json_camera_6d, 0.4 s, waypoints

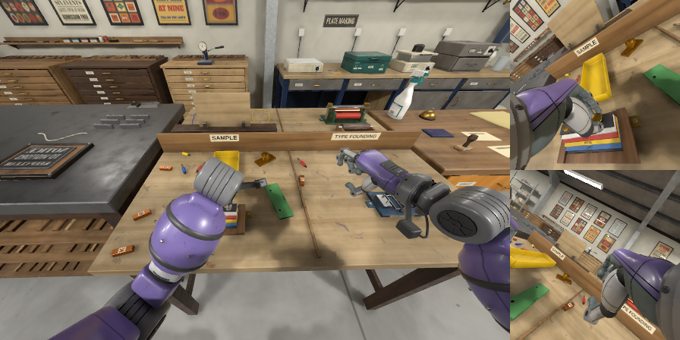R 230 13 451, -25 21 95, -32 -94 12, 28, tips 16 17 107, 16 76 108, 6 43 74, -10 40 66. L -84 98 511, 1 75 66, 34 62 -70, 15, tips 15 -31 124, 24 -61 126, 6 -60 125, -10 -43 56. Base. Head 0 42. Camera 1364, 0 -74 -67
{"right": {"position": [0.230, 0.013, 0.451], "rotation": [-0.914, 0.269, -0.303, -0.318, -0.940, 0.122], "gripper": 0.028, "thumb": [0.016, 0.017, 0.107], "index": [0.016, 0.076, 0.108], "middle": [0.006, 0.043, 0.074], "ring": [-0.010, 0.040, 0.066]}, "left": {"position": [-0.084, 0.098, 0.511], "rotation": [0.940, -0.230, 0.252, 0.341, 0.622, -0.705], "gripper": 0.015, "thumb": [0.015, -0.031, 0.124], "index": [0.024, -0.061, 0.126], "middle": [0.006, -0.060, 0.125], "ring": [-0.010, -0.043, 0.056]}, "base": [0.000, 0.000, 0.000], "head": [-0.002, 0.732]}

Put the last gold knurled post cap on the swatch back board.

{"right": {"position": [0.230, 0.012, 0.451], "rotation": [-0.914, 0.270, -0.303, -0.318, -0.940, 0.122], "gripper": 0.028, "thumb": [0.016, 0.017, 0.107], "index": [0.016, 0.077, 0.108], "middle": [0.006, 0.043, 0.074], "ring": [-0.010, 0.040, 0.065]}, "left": {"position": [-0.085, 0.093, 0.506], "rotation": [0.940, -0.229, 0.254, 0.342, 0.619, -0.707], "gripper": 0.000, "thumb": [0.017, -0.047, 0.119], "index": [0.022, -0.051, 0.123], "middle": [0.007, -0.055, 0.123], "ring": [-0.010, -0.043, 0.056]}, "base": [0.000, 0.000, 0.000], "head": [-0.002, 0.731]}
